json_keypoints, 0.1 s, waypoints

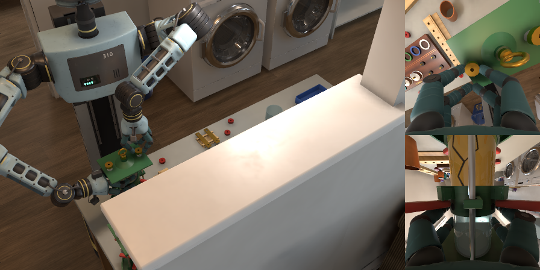R 415 -36 155, -15 97 -21, -99 -15 0, 69, tips 19 -42 131, 19 43 131, -19 38 131, -19 -38 131. L 389 28 241, 0 0 -100, -35 -94 0, 20, tips 18 17 131, 19 -19 131, -19 -7 127, -19 7 127. Base. Camera 1429 -202 1343, -64 29 -71, 42 91 -2
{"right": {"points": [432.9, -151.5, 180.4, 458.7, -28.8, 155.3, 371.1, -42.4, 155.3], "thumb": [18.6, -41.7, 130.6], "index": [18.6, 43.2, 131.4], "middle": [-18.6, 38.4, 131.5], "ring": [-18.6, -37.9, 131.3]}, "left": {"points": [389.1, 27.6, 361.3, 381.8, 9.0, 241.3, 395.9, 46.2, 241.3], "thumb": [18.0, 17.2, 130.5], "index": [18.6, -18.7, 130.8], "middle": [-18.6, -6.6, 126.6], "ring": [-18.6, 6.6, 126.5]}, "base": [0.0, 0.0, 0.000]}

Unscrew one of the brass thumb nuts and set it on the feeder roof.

{"right": {"points": [433.2, -151.7, 179.8, 452.1, -30.1, 155.1, 379.0, -41.1, 155.4], "thumb": [18.6, -7.7, 122.2], "index": [20.6, -6.9, 114.4], "middle": [-16.6, -8.6, 113.5], "ring": [-16.6, 8.1, 115.3]}, "left": {"points": [393.2, 36.1, 361.3, 373.9, 20.1, 241.3, 412.3, 53.3, 241.4], "thumb": [18.0, 24.1, 130.3], "index": [18.6, -24.8, 131.1], "middle": [-18.6, -16.2, 128.6], "ring": [-18.6, 16.3, 128.5]}, "base": [-0.2, -0.1, 0.000]}
